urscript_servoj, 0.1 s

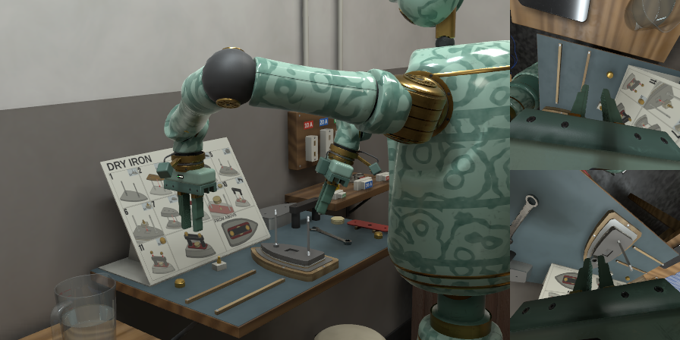R joints 78 25 -93 134 84 -105 -73, 335 -20 131, 31 22 -93, -57 82 0, 12. L joints 115 45 -127 95 -99 79 -80, 496 282 152, -1 0 -100, 98 -18 -1, 24. Torso joints 373. Base. Camera -249 1285 525, 49 -84 -21, -87 -50 -3
servoj([1.3656, 0.4353, -1.6171, 2.3307, 1.4672, -1.8395, -1.2786]) # right
rq_move(227) # right
servoj([2.0129, 0.7822, -2.2157, 1.6667, -1.7309, 1.3804, -1.3886]) # left
rq_move(199) # left
set_torso([0.373])
set_base([0.000, 0.000, 0.0000])

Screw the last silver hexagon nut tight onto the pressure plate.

servoj([1.3628, 0.3919, -1.5393, 2.2494, 1.5243, -1.6874, -1.7781]) # right
rq_move(235) # right
set_base([0.000, 0.000, 0.0001])
